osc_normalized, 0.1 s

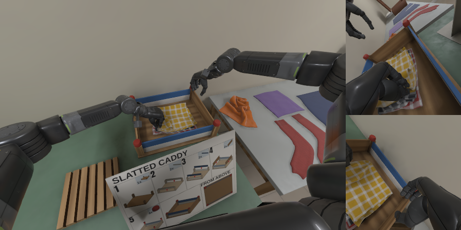R 578 -237 213, 0 0 -100, 88 47 0, 40, tips 15 20 124, 21 74 125, 4 74 125, -13 75 122, -28 77 109. L 491 -10 80, 2 -7 -100, -23 97 -7, 0, tips 15 -39 126, 22 -52 126, 4 -52 126, -13 -47 122, -28 -49 110. Base. Head -10 48. Camera 71 -15 623, 66 -12 -74, -17 -98 0

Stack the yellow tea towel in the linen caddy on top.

[0.000, 0.000, 0.000, 0.000, 0.000, 0.000, 0.17, 0.000, 0.000, 0.000, 0.000, 0.000, 0.000, 0.000, 0.000, 0.000, 0.000, 0.000, 0.000, 0.000, 0.000, 0.000, -0.002, 0.023, -0.009, -0.020, -0.001, -0.037, 1.00, 0.000, 0.000, 0.000, 0.000, 0.000, 0.000, 0.000, 0.000, 0.000, 0.000, 0.000, 0.000, 0.000, 0.000, 0.000, 0.000, 0.000, 0.000, 0.000, 0.000]
